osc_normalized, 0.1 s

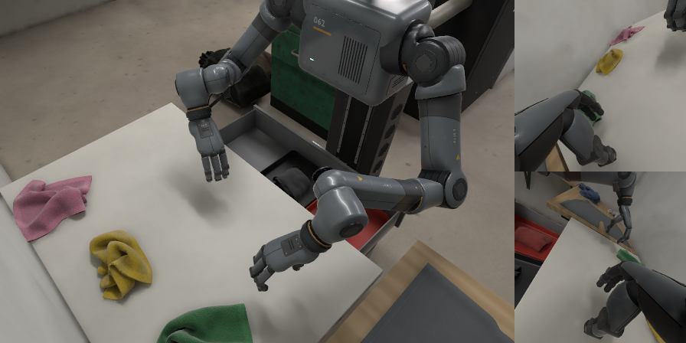R 480 -89 218, 0 1 -100, 39 92 1, 63, tips 17 7 124, 27 86 125, 6 87 125, -16 87 121. L 578 244 218, 0 -1 -100, -86 51 -1, 62, tips 17 -8 124, 27 -86 125, 6 -87 125, -16 -87 121. Base. Camera 872 490 953, -46 -49 -74, -73 69 0

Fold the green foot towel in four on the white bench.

[0.032, -0.016, 0.003, 0.000, -0.003, -0.041, -0.30, 0.000, 0.000, 0.000, 0.000, 0.000, 0.000, 0.000, 0.000, 0.000, 0.000, 0.000, 0.000, 0.058, -0.008, -0.010, -0.001, 0.008, 0.103, -0.29, 0.000, 0.000, 0.000, 0.000, 0.000, 0.000, 0.000, 0.000, 0.000, 0.000, 0.000, 0.000, 0.000, 0.000, 0.000]
